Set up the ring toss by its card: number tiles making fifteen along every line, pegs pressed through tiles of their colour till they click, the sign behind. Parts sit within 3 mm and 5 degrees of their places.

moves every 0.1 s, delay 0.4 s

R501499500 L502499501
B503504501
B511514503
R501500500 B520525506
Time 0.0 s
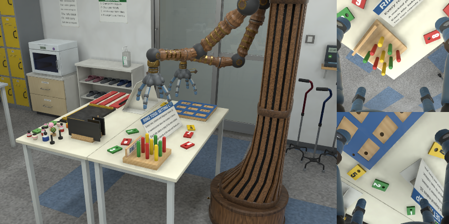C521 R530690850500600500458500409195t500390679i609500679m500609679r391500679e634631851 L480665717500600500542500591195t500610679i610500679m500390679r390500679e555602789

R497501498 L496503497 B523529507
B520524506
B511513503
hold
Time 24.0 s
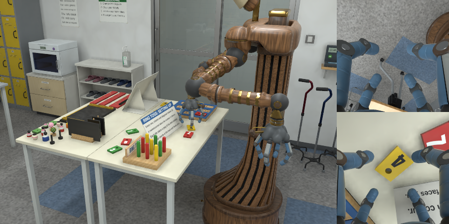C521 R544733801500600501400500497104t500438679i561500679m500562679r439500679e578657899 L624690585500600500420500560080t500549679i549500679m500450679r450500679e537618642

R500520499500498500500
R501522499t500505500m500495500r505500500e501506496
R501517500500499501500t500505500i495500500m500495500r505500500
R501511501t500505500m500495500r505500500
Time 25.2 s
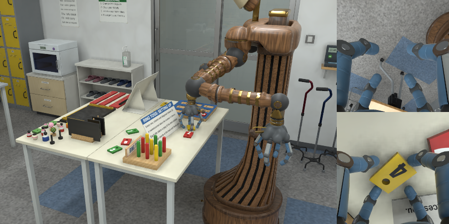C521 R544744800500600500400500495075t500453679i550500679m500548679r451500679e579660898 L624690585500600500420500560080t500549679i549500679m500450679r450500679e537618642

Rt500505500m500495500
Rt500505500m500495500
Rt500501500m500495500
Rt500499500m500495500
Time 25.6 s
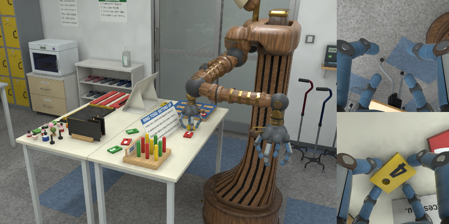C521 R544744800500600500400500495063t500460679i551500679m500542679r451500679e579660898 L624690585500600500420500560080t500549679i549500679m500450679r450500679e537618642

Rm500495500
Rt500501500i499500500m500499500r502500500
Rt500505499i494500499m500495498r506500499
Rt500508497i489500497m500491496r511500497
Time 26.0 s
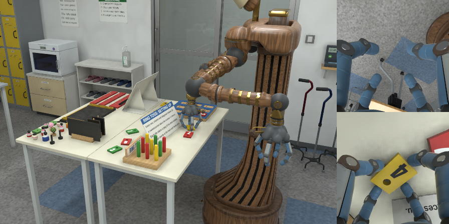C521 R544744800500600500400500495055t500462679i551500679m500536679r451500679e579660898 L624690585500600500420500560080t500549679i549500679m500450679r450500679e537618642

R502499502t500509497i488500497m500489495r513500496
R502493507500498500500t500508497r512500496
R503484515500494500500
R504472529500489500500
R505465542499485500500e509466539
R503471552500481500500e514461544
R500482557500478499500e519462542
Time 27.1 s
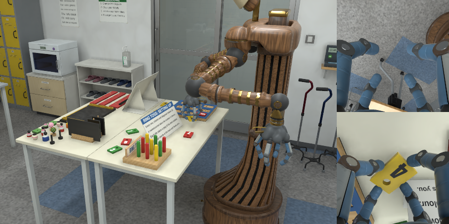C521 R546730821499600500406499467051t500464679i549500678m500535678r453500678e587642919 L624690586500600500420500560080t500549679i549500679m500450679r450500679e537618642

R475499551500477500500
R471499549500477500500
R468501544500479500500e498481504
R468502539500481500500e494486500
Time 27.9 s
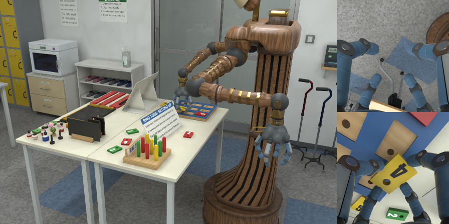C521 R527729866500600499448500415051t500464679i549500678m500535678r453500678e596620934 L624690585500600500420500560080t500549679i549500679m500450679r450500679e537618642

R501501500500500501500
hold
hold
hold
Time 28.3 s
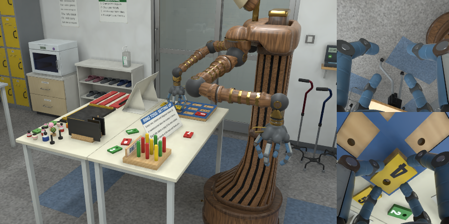C521 R520731874501600500460500408051t500464679i549500678m500535678r453500678e595620933 L624690585500600500420500560080t500549679i549500679m500450679r450500679e537618642

R501504500
R501509500
R501510500
R501509501
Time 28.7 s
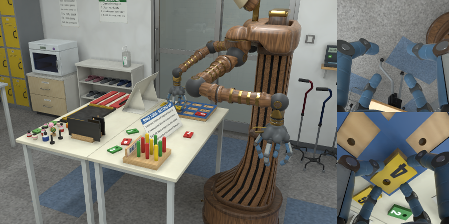C521 R520731873500600500460500408051t500464679i549500678m500535678r453500678e595620934 L624690585500600500420500560080t500549679i549500679m500450679r450500679e537618642

R502506501
R502504501
hold
R501500500
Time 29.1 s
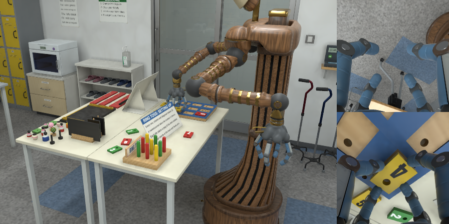C521 R519735873500600500460500408051t500464679i549500678m500535678r453500678e595623933 L624690585500600500420500560080t500549679i549500679m500450679r450500679e537618642

hold
hold
hold
R501500500
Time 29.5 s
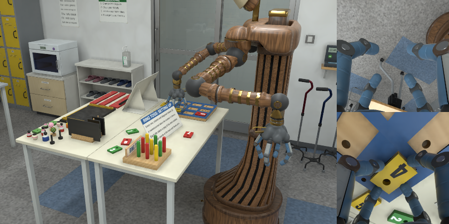C521 R520737873500600500460500409051t500464679i549500678m500535678r453500678e595624932 L624690585500600500420500560080t500549679i549500679m500450679r450500679e537618642

hold
hold
Rm500491497r511501497
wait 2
R502500501
hold
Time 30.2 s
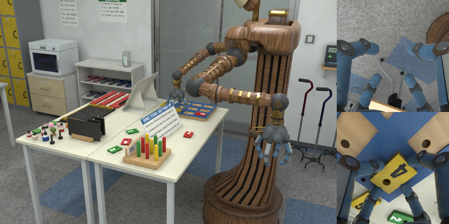C521 R520737873500600500460500409051t500464679i549500678m500535678r453500678e595624932 L624690585500600500420500560080t500549679i549500679m500450679r450500679e537618642

hold
Rt500505498i491500498m500492497r509500498
R501501501t500502499i497500499m500497499r503500499
R502501501t500499500i501500500m500501500r499500500
Rt500499500i501500500m500501500
R502499501t500498500i502500500m500502500r498500500
R501497500t500497500i502500500m500503500r497500500
R501491500t500493500i506500500m500507500r494500500
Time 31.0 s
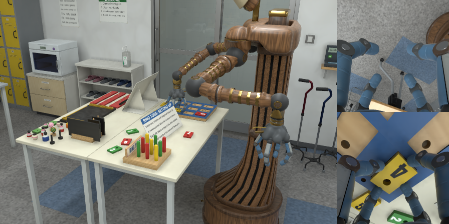C521 R520737873500600500460500408052t500464679i550501679m500536679r452501679e595624933 L624690585500600500420500560080t500549679i549500679m500450679r450500679e537618642

R502485500t500486500i511500500m500516500r489499500e499490502
R507482498t500482500i515500500m500519500r485499500e501487504
R514481495t500485500i513500500m500517500r488499500
R526479490t500491500i506499500r494500500
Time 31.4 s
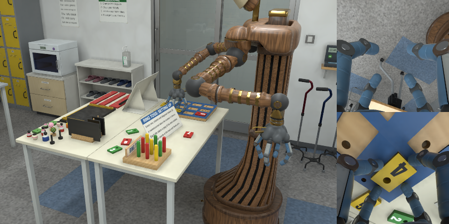C521 R520736873500600500460500408058t500461679i552501679m500538679r449501679e595624933 L624690585500600500420500560080t500549679i549500679m500450679r450500679e537618642

R538477484i501499500r499500500
R547484480i498500500r502500500e515491510
R553494478i496500500r504500500e514496508
R555500477i495500500r504500500
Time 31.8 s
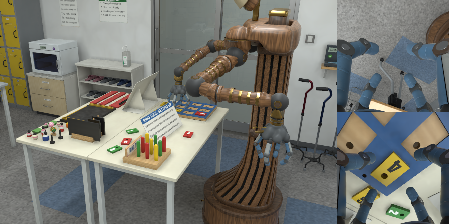C521 R526727871500600500460500409100t500440679i568500679m500560679r434500679e598618936 L624690585500600500420500560080t500549679i549500679m500450679r450500679e537618642

R554500477i495500500
R549500479
R542500483e507506502
R531500488
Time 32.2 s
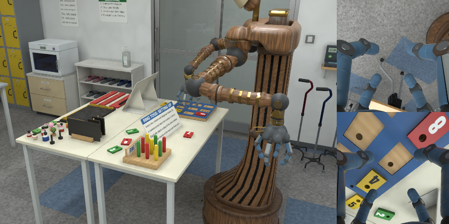C521 R548723861499600500460500409103t500439679i565500679m500561679r437500679e606616940 L624690585500600500420500560080t500549679i549500679m500450679r450500679e537618642

R519500493
R508500497
hold
hold
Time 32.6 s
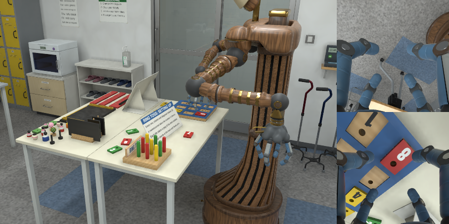C521 R566723853499600500460500409103t500439679i562500679m500561679r438500679e610619942 L624690585500600500420500560080t500549679i549500679m500450679r450500679e537618642

R501503500t500505500i495500500m500495500r505500500
R502508500
R502515501t500505500i495500500m500495500r505500500
R501520501500501500500t500505500i495500500m500495500r505500500
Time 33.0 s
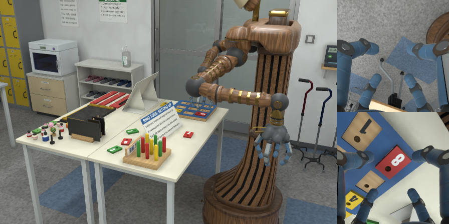C521 R568723852500600500460500409103t500439679i562500679m500561679r438500679e611620942 L624690585500600500420500560080t500549679i549500679m500450679r450500679e537618642

R500519501i495500500m500495500r505500500
R501515501t500503499i496500499m500495499r504500499
R501512500t500501500i498500500m500498500r502500500
R501510500
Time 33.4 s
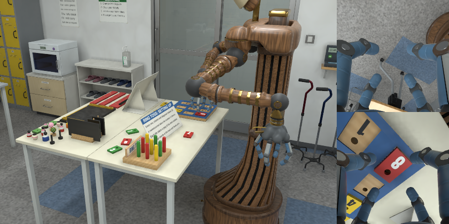C521 R568729852500600500459500409091t500445679i556500679m500555679r444500679e611624941 L624690585500600500420500560080t500549679i549500679m500450679r450500679e537618642

R501508501
R501505501
R502502500
hold
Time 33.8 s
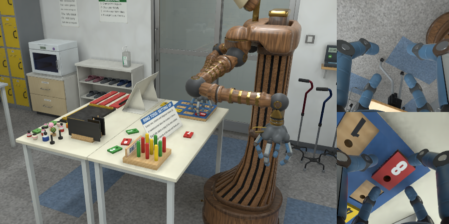C521 R568735852500600500459500409084t500448679i552500679m500552679r448500679e611628940 L624690585500600500420500560080t500549679i549500679m500450679r450500679e537618642

R503499499
R504499499
hold
R503500500
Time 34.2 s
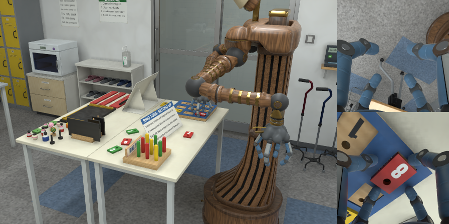C521 R568737852500600500459500409084t500448679i552500679m500552679r448500679e611629939 L624690585500600500420500560080t500549679i549500679m500450679r450500679e537618642

R502500500
hold
hold
R500497501t500494500i506500500m500506500r495500500
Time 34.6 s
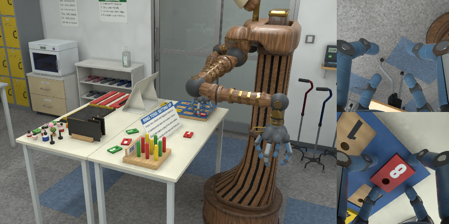C521 R569737852500600500459500409084t500448679i552500679m500552679r448500679e611629940 L624690585500600500420500560080t500549679i549500679m500450679r450500679e537618642

R499493501t500491500i509500500m500509500r491500500
R500490501
R501487501
R501485501m500502500
R501485501e496488501
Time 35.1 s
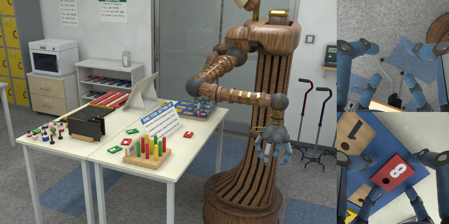C521 R568735852500600500459500409094t500442679i557500679m500557679r443500679e611628940 L624690585500600500420500560080t500549679i549500679m500450679r450500679e537618642

R501486500
R501489500
R501494501
hold
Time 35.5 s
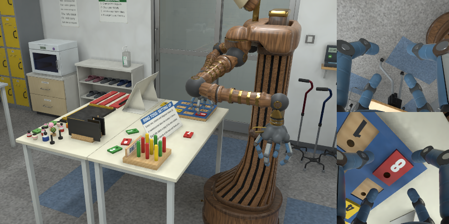C521 R568730852500600500459500409102t500439679i561500679m500561679r439500679e611626941 L624690585500600500420500560080t500549679i549500679m500450679r450500679e537618642

R501499500
hold
hold
hold
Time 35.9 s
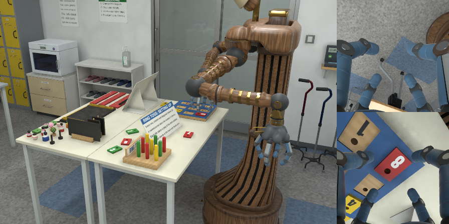C521 R568726852500600500459500409102t500439679i561500679m500561679r439500679e611622941 L624690585500600500420500560080t500549679i549500679m500450679r450500679e537618642

R499500494500496500500
R496500486500491500500
R490499473500484500500
R486499460500477500500
R483500450500470500500
R481500444500467500500e437497454
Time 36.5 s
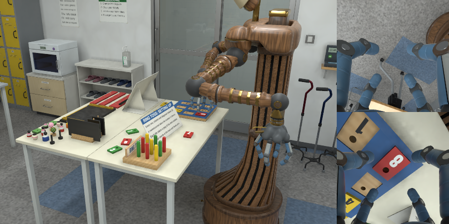C521 R568726850500600500463500407102t500439679i561500679m500561679r439500679e609622940 L624690585500600500420500560080t500549679i549500679m500450679r450500679e537618642

R480499441499466500500e440495449
R480499442499465501500e446493446
R481499442499465501500
R481499442499466500500
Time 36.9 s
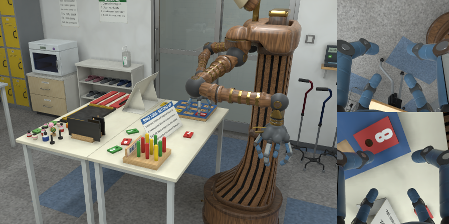C521 R559726828501600500507500400102t500439679i561500679m500561679r439500679e582622923 L624690585500600500420501560080t500549679i549500679m500450679r450500679e537618642

R480499442499466501500
R480500442499466501500e468495440
R482504445499468501500e474497442
R483508451499471501500e481502447
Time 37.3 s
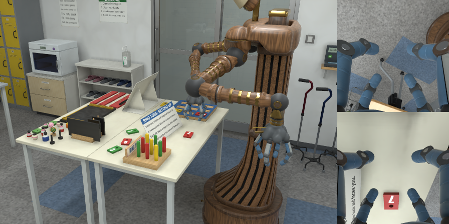C521 R550726802501600501557500418102t500439679i561500679m500561679r439500679e560620899 L624690585500600500420501560080t500549679i549500679m500450679r450500679e537618642

R487512463499477501500e488505459
R492513476499485501500
R496510489499493501500
R500506498499498501500
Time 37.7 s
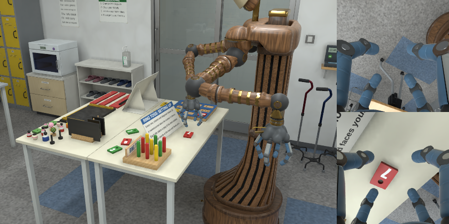C521 R541729777501600501590500455102t500439679i561500679m500561679r439500679e548619873 L624690585500600500420500560080t500549679i549500679m500450679r450500679e537618642

R501503501
hold
hold
R501499501500500500500
